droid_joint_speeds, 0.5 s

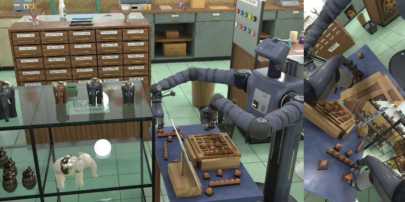R joints 82 58 -88 76 119 -64 -61, 581 -312 828, 0 0 -100, 33 94 0, 22, tips 14 28 124, 23 65 126, 6 65 125, -10 41 66, -21 39 60. L joints 89 18 -87 109 99 -56 -15, 363 -104 892, 0 -1 -100, 25 97 -1, 8, tips 15 -35 124, 24 -58 125, 6 -59 125, -10 -41 58, -21 -40 52. Torso joints 575. Camera 1412 1379 1828, -38 -83 -41, -91 42 0

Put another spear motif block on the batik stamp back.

[0.01, 0.00, 0.00, 0.00, 0.00, -0.01, 0.01, 0.77, 0.000, 0.000, 0.000, 0.000, 0.000, 0.000, 0.000, 0.000, 0.000, 0.000, 0.000, 0.000, 0.000, 0.000, 0.000, 0.19, 0.28, -0.11, 0.31, -0.38, 0.12, 0.88, 1.00, 0.000, 0.000, 0.000, 0.000, 0.000, 0.000, 0.000, 0.000, 0.000, -0.001, -0.002, -0.002, -0.001, -0.004, -0.004, -0.005]
